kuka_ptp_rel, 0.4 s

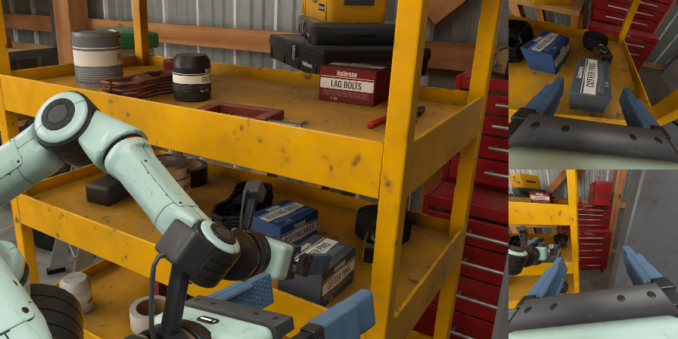R joints 35 -38 -67 126 64 83 40, 3 -475 255, 99 -13 -7, -11 -96 24, 94. L joints -48 60 31 90 65 -88 117, 324 -281 102, 93 -3 -38, -4 -100 0, 94. Torso joints 254. Camera -340 -656 504, 78 53 -33, 57 -82 1

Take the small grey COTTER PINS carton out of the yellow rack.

L: PTP_REL {A1 2.59, A2 3.24, A3 -1.36, A4 -3.58, A5 -1.60, A6 4.18, A7 -0.50}
